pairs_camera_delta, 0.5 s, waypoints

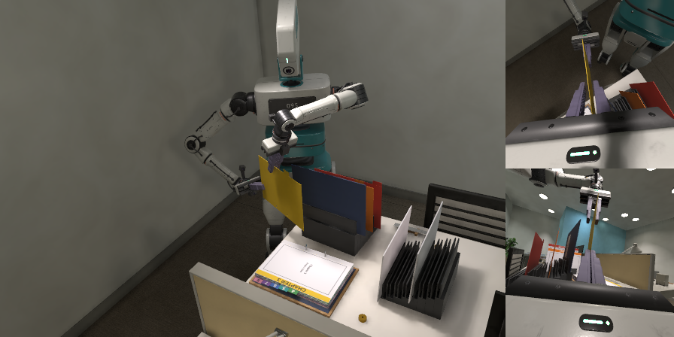R 46 77 1799, 41 -1 -91, -86 33 -39, 0. L 83 -3 1655, -11 63 77, 86 -33 40, 19. Base. Camera 1891, -11 -86 -50

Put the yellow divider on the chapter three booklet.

R: position x=+0 y=+0 z=-2 rotation rx=+0.1 ry=+0.2 rz=-0.4 grip=-1 | L: position x=+6 y=-28 z=-36 rotation rx=-0.1 ry=-0.4 rz=-0.3 | base forward=+0 left=+0 turn_left=+0.0
